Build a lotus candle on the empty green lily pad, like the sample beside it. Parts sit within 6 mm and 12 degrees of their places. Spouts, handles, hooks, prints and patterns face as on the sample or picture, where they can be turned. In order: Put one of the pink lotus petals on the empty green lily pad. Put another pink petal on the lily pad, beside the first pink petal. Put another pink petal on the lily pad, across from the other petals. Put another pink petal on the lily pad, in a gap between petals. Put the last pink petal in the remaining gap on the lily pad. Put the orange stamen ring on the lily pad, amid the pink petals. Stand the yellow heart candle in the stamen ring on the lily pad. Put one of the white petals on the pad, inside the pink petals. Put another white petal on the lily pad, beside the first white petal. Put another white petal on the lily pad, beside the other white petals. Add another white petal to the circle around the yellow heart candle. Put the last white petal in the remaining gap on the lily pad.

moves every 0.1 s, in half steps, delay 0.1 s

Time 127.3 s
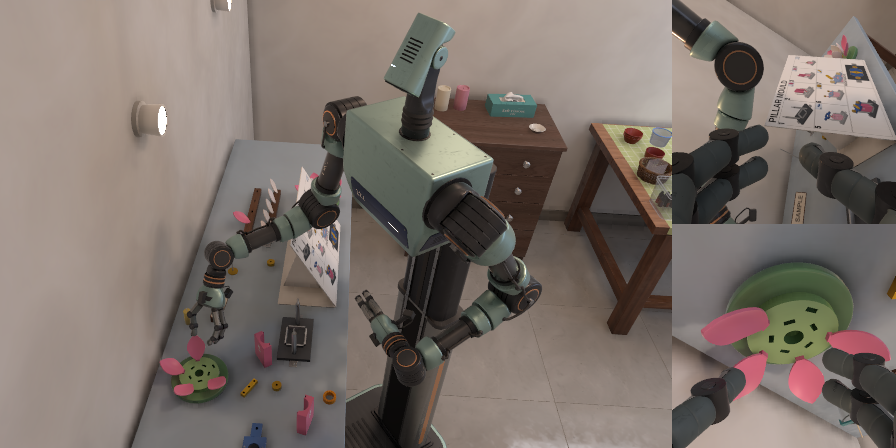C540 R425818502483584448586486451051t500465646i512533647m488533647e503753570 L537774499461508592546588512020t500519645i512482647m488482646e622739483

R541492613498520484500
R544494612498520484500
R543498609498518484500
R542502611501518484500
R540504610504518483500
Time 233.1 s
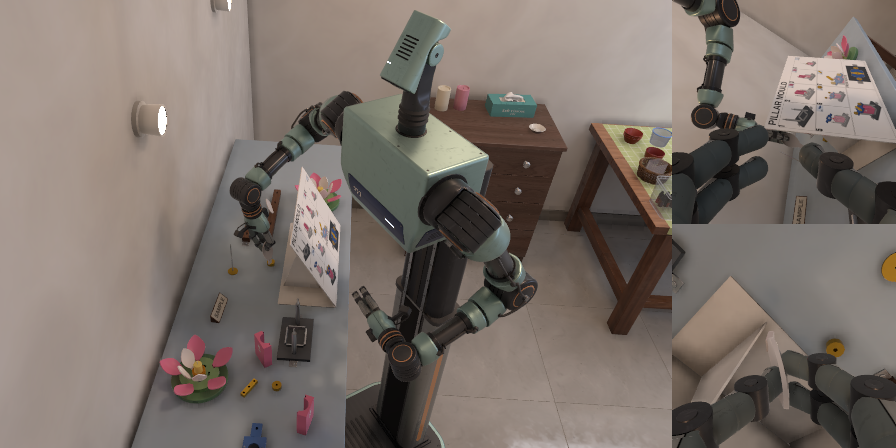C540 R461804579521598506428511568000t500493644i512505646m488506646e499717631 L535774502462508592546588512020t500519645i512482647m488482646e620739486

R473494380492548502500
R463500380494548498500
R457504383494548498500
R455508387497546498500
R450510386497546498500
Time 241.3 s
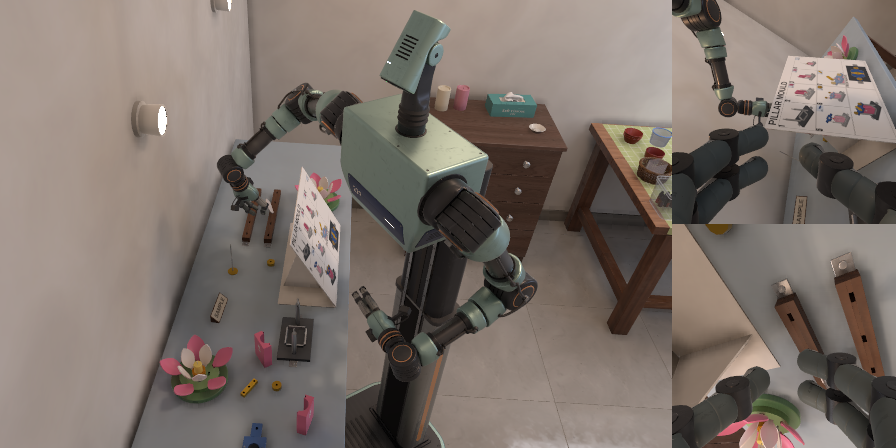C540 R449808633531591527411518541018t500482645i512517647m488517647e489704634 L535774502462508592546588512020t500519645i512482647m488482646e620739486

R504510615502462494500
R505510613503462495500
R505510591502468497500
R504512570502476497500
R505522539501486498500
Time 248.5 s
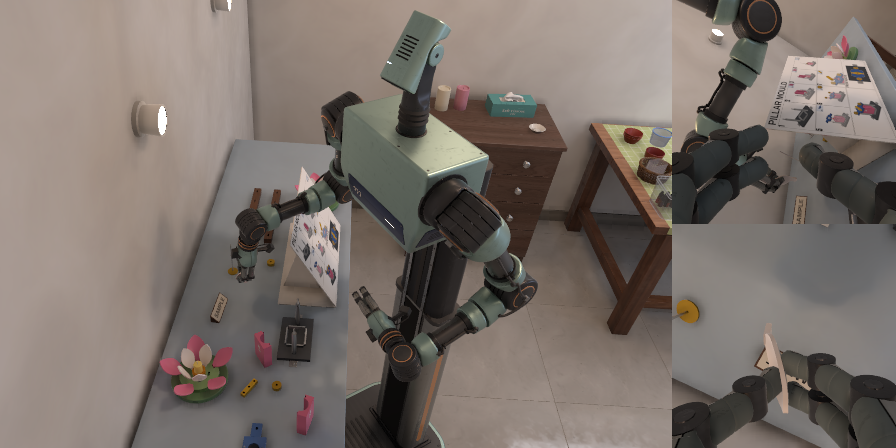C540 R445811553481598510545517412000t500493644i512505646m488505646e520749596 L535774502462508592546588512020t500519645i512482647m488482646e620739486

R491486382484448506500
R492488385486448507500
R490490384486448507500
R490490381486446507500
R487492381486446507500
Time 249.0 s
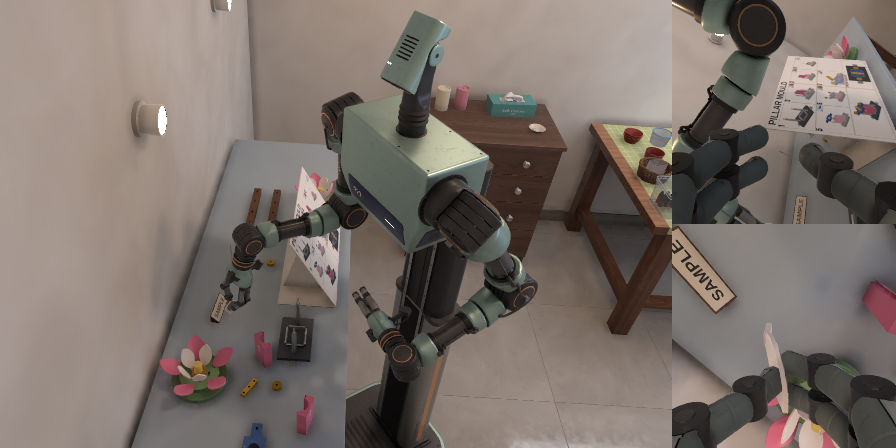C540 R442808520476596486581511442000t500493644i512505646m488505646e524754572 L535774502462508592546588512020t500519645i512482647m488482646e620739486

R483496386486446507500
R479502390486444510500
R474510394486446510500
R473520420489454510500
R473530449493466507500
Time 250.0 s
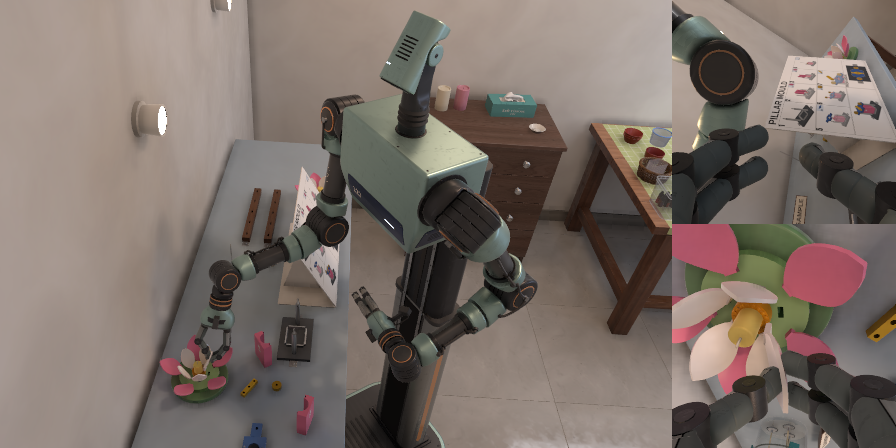C540 R434819486484590460599516497000t500493644i512505646m488505646e509754551 L535774502462508592546588512020t500519645i512482647m488482646e620739486

R500506500
hold
R502500501
hold
hold
hold
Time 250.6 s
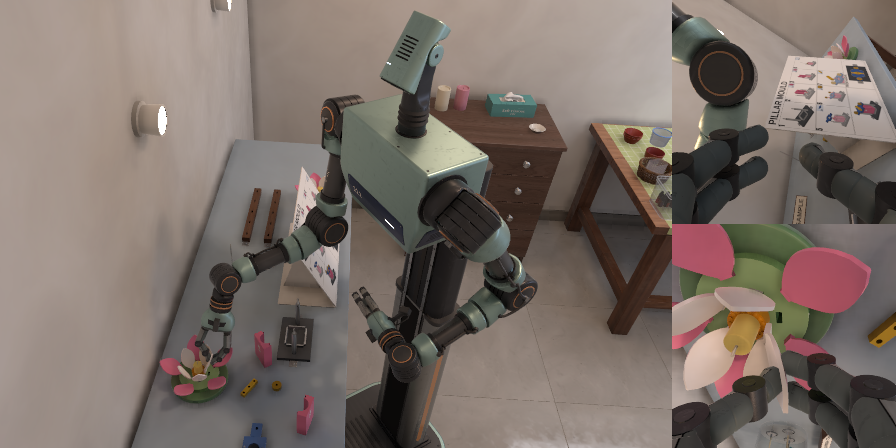C540 R434821486484590460599516497000t500493644i512505646m488505646e509754551 L535774502462508592546588512020t500519645i512482647m488482646e620739486

hold
hold
R501498503
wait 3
R503500502502494497500
R503500502505490492500
R501498503507488490500
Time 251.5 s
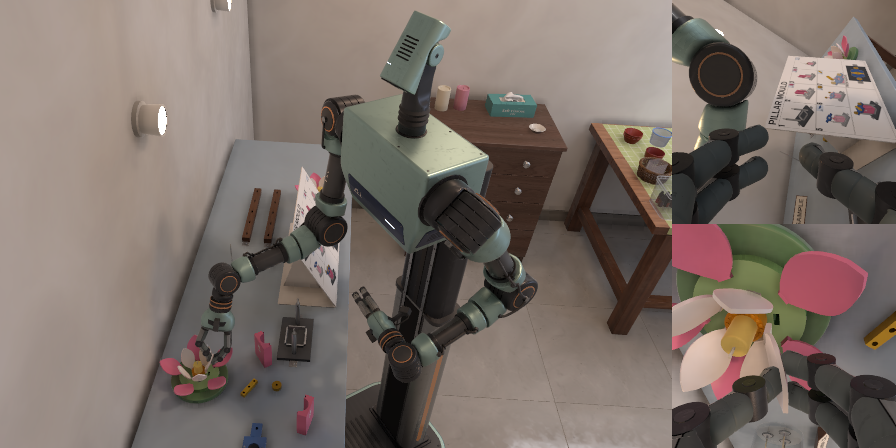C540 R434822486487591460599514500000t500493644i512505646m488505646e508753551 L535774502462508592546588512020t500519645i512482647m488482646e620739486

R501500503504488491500
R502500501502492494500
R503504502
R502506501
R502508501
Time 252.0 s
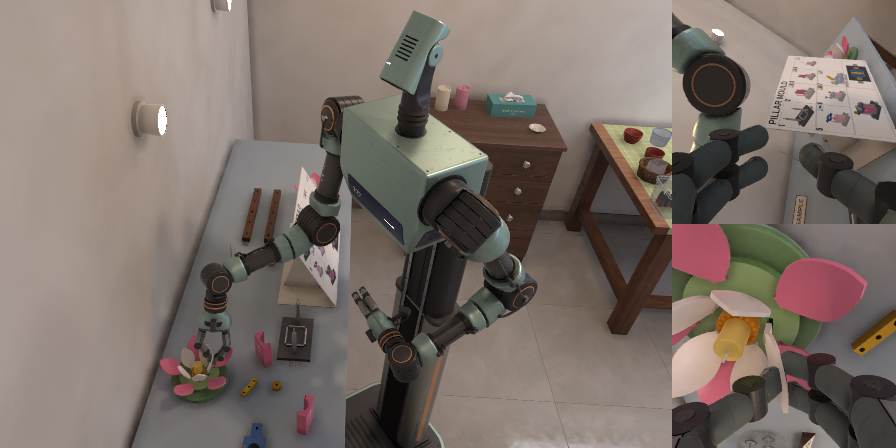C540 R434823486495592462599509507000t500493644i512505646m488505646e503753550 L535774502462508592546588512020t500519645i512482647m488482646e620739486

R502508501
R502510501
R502510501
R502510501
R502508501
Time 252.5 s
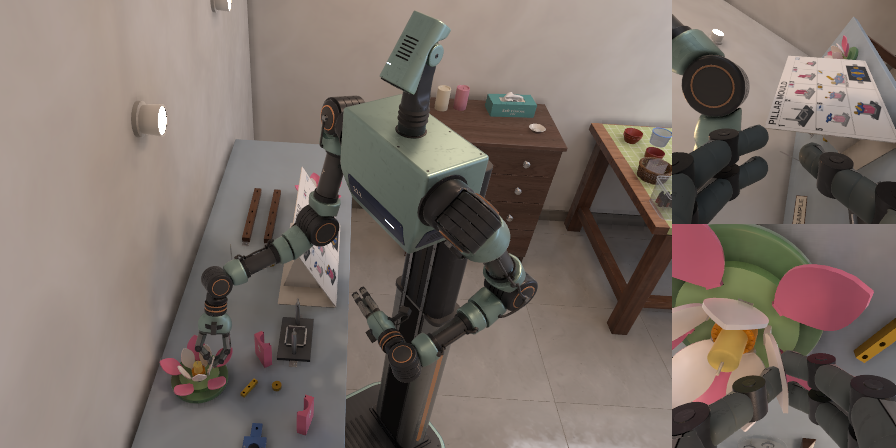C540 R434826486495592462599509507000t500493644i512505646m488505646e502752550 L535774502462508592546588512020t500519645i512482647m488482646e620739486

R502506501
R502504501
hold
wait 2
Rt500510495i500492496m500491496
Rt500500499i500499500m500499500
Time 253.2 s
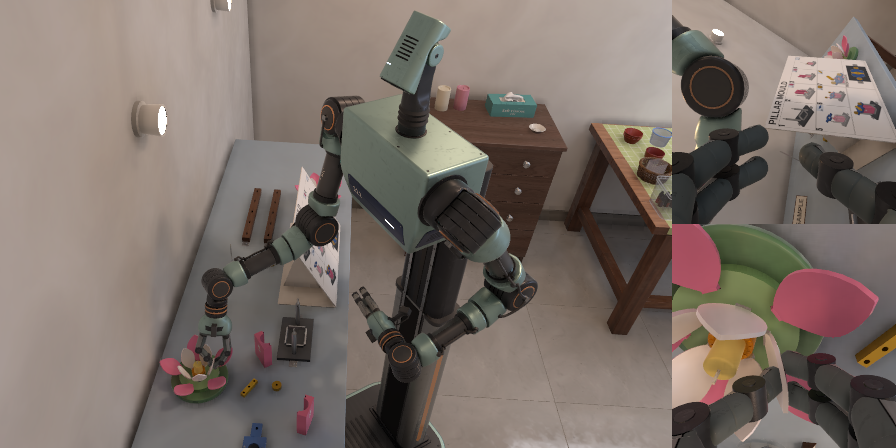C540 R434827486495592462599509507000t500493644i512505646m488505646e502752550 L535774502462508592546588512020t500519645i512482647m488482646e620739486

Rt500499500i500501500m500501500
Rt500498500i500503500m500503500
Rt500497500i500504500m500504500
Rt500492500i500510500m500510500
Rt500492501
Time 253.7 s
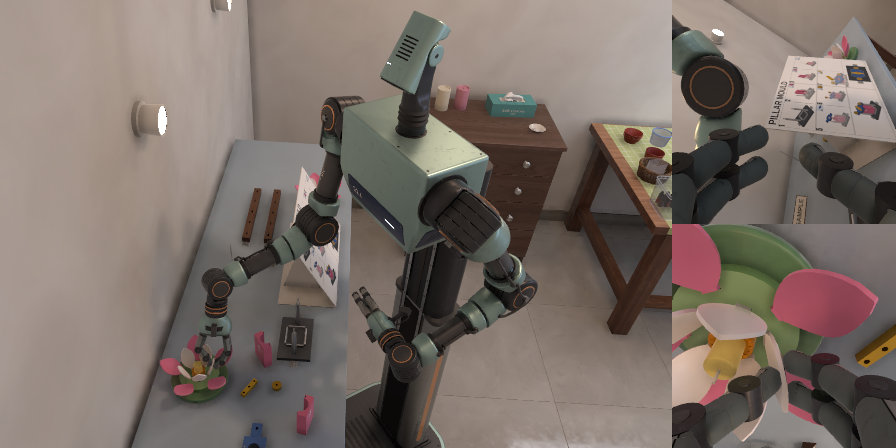C540 R434827486495592462599509507000t500490644i512507646m488507646e502752550 L535774502462508592546588512020t500519645i512482647m488482646e620739486

Rt500495501
hold
hold
hold
hold
R501484506t500491500i500509500m500509500
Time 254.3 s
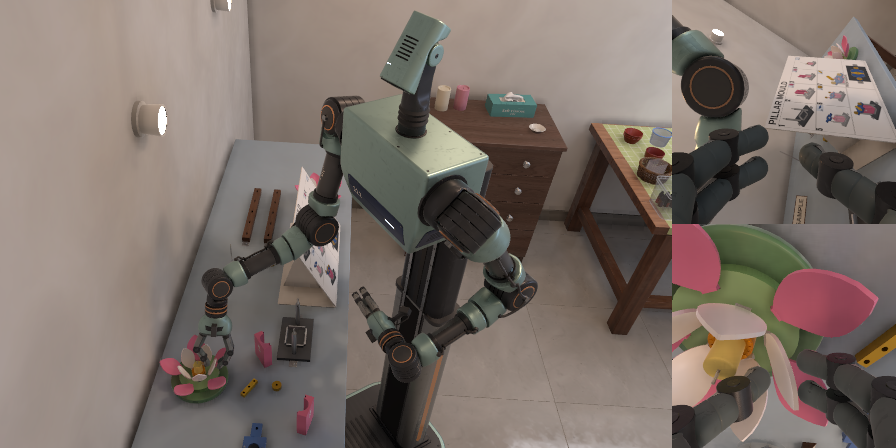C540 R434827486495592462599509507017t500482645i512517646m488517646e502752550 L535774502462508592546588512020t500519645i512482647m488482646e620739486

R502466511t500483500i500517500m500517500
R506444520t500480500i500520500m500520500
R511428531499500504500
R524426551497500515500
R538432570494502527500
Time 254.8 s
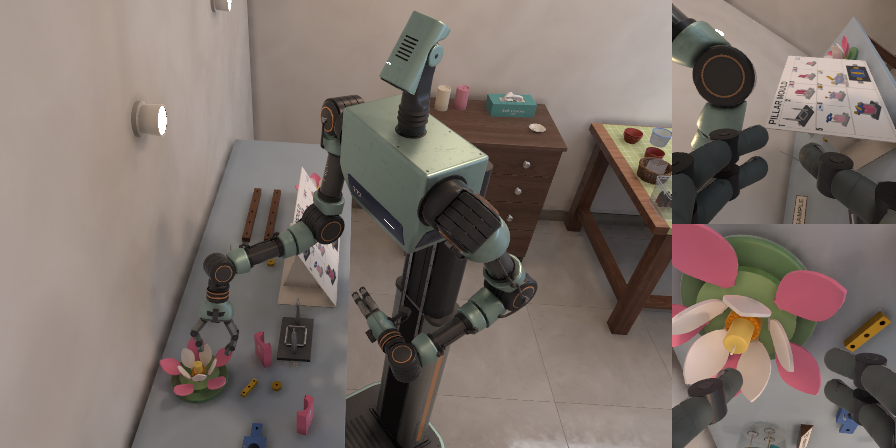C540 R435814491492592462599512507056t500462646i512536647m488536647e506754554 L534774502462508592546588512020t500519645i512482647m488482646e620739486

R548438584493502533500
R553442590494500534500
R551448586496498531500
R541458572497498527500
R528470549498498518500
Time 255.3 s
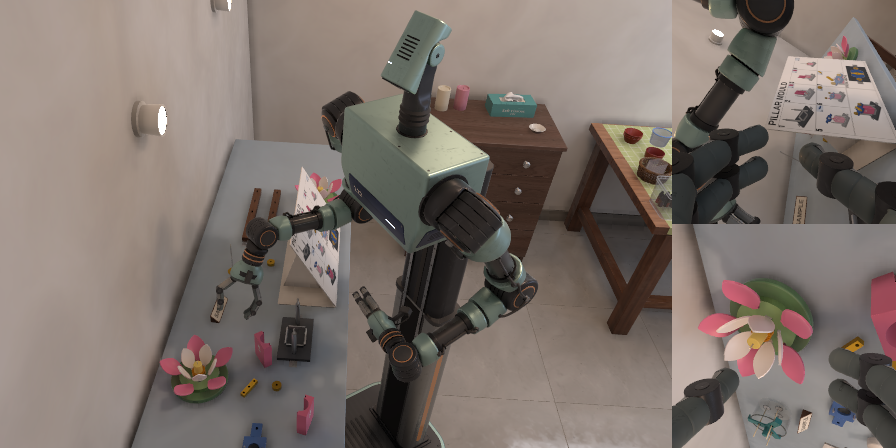C540 R448799513467584458592539505059t500461645i512538646m488538646e532753577 L535774502462508592546588512020t500519645i512482647m488482646e620739486

R516482530498498511500
R507492514
hold
hold
hold
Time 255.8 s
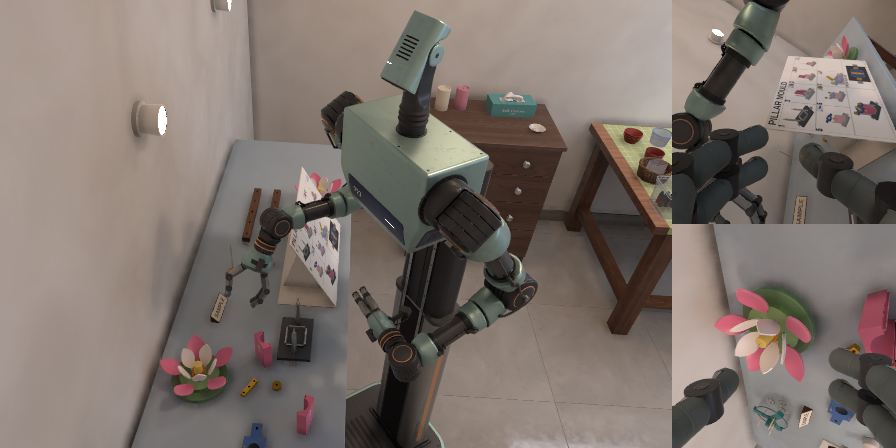C540 R451795519461581456589546506059t500461645i512538646m488538646e539748589 L535774502462508592546588512020t500519645i512482647m488482646e620739486

hold
hold
R500500500
hold
hold
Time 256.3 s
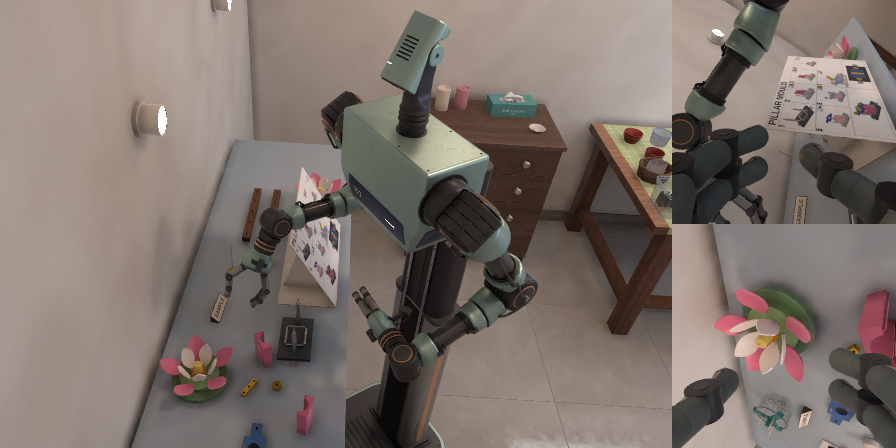C540 R451796519461581456589546506059t500461645i512538646m488538646e539748589 L535774502462508592546588512020t500519645i512482647m488482646e620739486

hold
hold
hold
hold
hold
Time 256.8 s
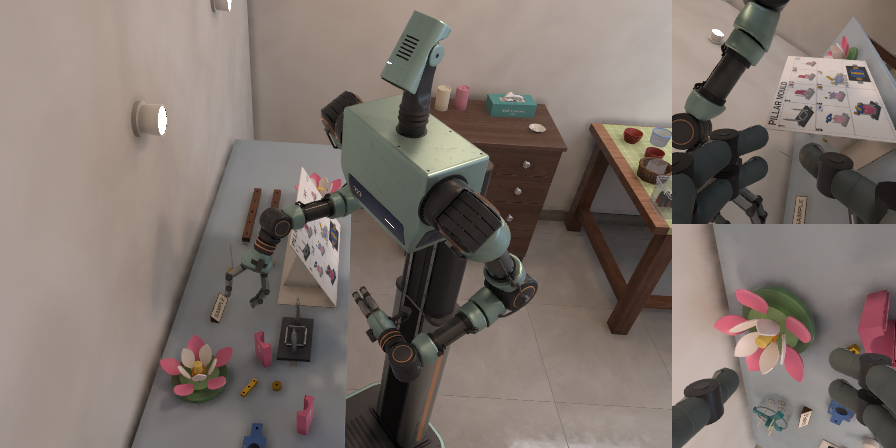C540 R451796519461581456589546506059t500461645i512538646m488538646e539748589 L535774502462508592546588512020t500519645i512482647m488482646e620739486

done
